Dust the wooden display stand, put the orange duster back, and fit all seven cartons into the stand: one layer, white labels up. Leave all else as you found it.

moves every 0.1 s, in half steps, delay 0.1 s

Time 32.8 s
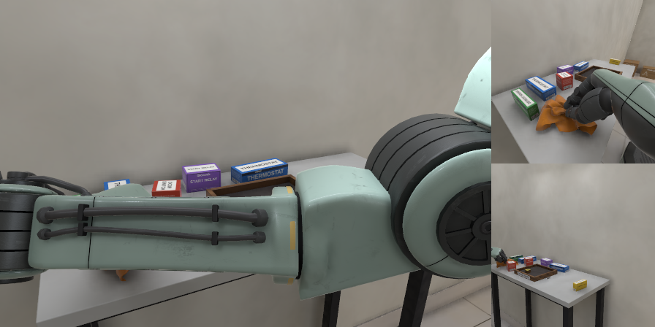C520 R449579367468579553567479571000t521549649i533561650m509563651r486552567e535531309

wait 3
R500498500t500509496i497496498m499496496r500499502
R500496500t499491499i499513501m500512499r501497507
R500496500t499477501i500526501m500522500r500499509
R500496500t500472501i500526500m500527500r500498510
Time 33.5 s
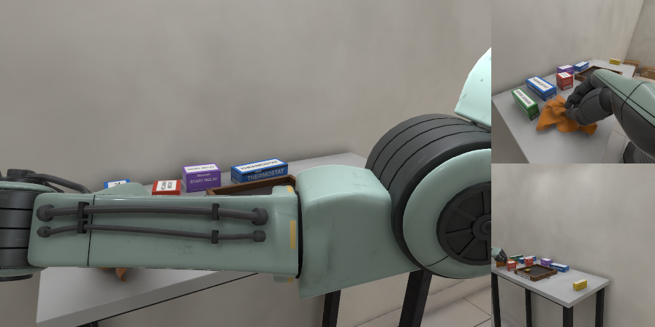C520 R449578367468579552567480572002t520546648i531566651m508568650r486550571e535531309

R502496501t500479500i499516499m500518499
R502496501i499509499m500509499
R500494500
R500492500
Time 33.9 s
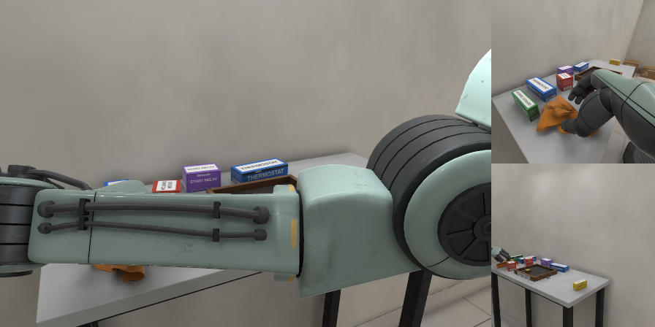C520 R449577367468579552567480572050t520521649i531589650m509591650r486548579e535531309

R500490500
R500490500
R500488500498502499500
R500472500496504499500
